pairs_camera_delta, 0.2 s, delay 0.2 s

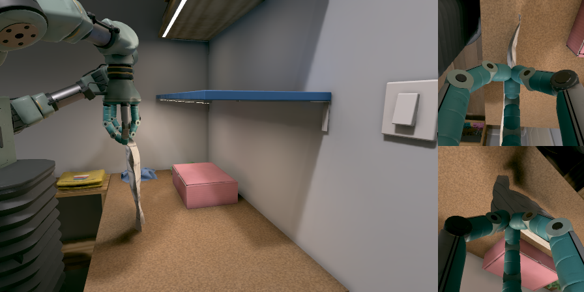R -245 -18 704, -1 98 18, -47 -16 87, 0, tips 0 -10 145, 5 3 143, -6 6 144. L -306 -49 902, -1 99 17, 60 -13 79, 0, tips 0 8 143, 8 -3 143, -6 -2 143. Base. Camera 385, 1 -99 -17

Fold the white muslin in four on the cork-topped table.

R: position x=+0 y=+0 z=-1 rotation rx=-0.1 ry=+0.0 rz=+0.0 grip=+16 thumb thumb_x=+0 thumb_y=+20 thumb_z=-13 index index_x=-21 index_y=-13 index_z=-17 middle middle_x=+22 middle_y=-15 middle_z=-19 | L: position x=-1 y=+0 z=+0 rotation rx=+0.1 ry=-0.1 rz=+0.0 grip=+10 thumb thumb_x=+0 thumb_y=-14 thumb_z=-9 index index_x=-22 index_y=+11 index_z=-16 middle middle_x=+20 middle_y=+10 middle_z=-16 | base forward=+0 left=+0 turn_left=+0.0
